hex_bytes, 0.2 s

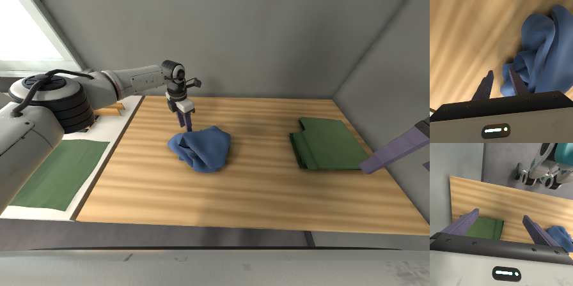R 387 264 144, 0 100 0, -100 0 0, 128. L -135 484 468, 0 100 0, 67 0 -75, 46. Base. Head 0 52. Camera 1326, 0 79 61, 100 0 0

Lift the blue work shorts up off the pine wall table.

8008008008008008000008027EB870800800800A41800800800800800
